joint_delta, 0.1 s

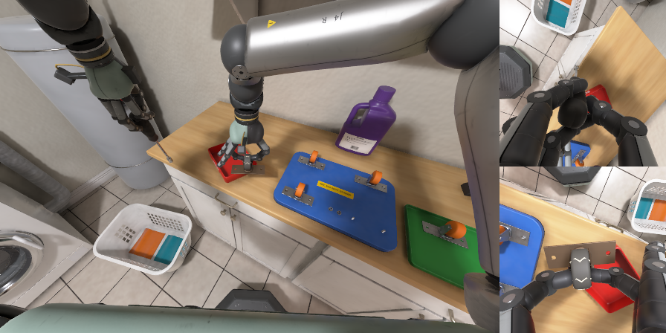R joints 126 4 -112 92 -69 35 88, 508 28 168, 0 0 -100, 1 100 0, 15, tips 0 -19 128, 23 84 143, 0 14 130, -23 90 140. L joints 160 41 -136 109 -76 33 -32, 518 307 308, 25 5 -97, 97 6 25, 24, tips 0 10 144, 23 -3 147, 0 -31 146, -23 11 140. Torso joints 696. Base. Camera 136 6 542, 68 2 -74, 4 -100 0

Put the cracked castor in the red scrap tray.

R501508501508501497501485t500511494i500506496m500482489r500500500 L500495504502500502506485t500486494i500499500m500524492r500500500 B509532547
